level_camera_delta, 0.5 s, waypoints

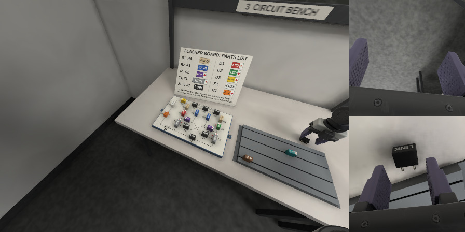R 684 523 275, 1 100 0, 75 -1 -66, 49. L -564 289 66, 0 100 0, 43 0 90, 94. Base. Head -25 52. Camera 552, 0 79 62, 100 0 0

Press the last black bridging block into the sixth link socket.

R500534500500500500498 L500500500 B500500500
